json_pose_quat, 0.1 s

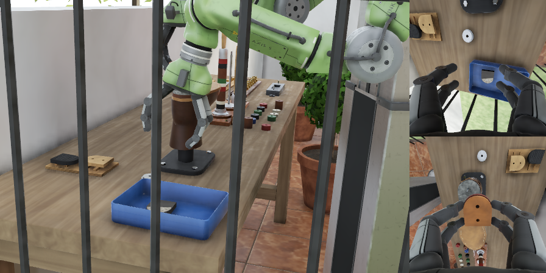R 363 -80 1040, 0 0 -100, 95 -32 -1, 46, tips 18 -31 146, 18 31 146, -18 32 146, -18 -32 146. L 381 135 933, 26 -4 -96, -91 31 -26, 76, tips 19 46 147, 18 -46 147, -18 -46 147, -18 46 147. Base. Camera 375 1065 1195, -6 -96 -28, -100 5 4
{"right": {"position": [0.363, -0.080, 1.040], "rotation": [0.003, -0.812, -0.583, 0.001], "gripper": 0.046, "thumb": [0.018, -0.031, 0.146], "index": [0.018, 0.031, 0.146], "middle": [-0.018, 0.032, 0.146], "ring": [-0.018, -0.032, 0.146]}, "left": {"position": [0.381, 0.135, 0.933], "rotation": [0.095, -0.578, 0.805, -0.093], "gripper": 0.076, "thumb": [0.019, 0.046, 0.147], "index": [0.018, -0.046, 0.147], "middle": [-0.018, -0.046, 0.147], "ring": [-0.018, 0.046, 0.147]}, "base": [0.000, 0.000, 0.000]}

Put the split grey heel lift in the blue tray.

{"right": {"position": [0.384, -0.117, 1.045], "rotation": [0.002, -0.813, -0.583, 0.001], "gripper": 0.031, "thumb": [0.018, -0.022, 0.145], "index": [0.018, 0.018, 0.144], "middle": [-0.018, 0.018, 0.144], "ring": [-0.018, -0.019, 0.143]}, "left": {"position": [0.375, 0.101, 0.969], "rotation": [0.086, -0.577, 0.804, -0.113], "gripper": 0.077, "thumb": [0.019, 0.047, 0.147], "ring": [-0.018, 0.047, 0.147]}}
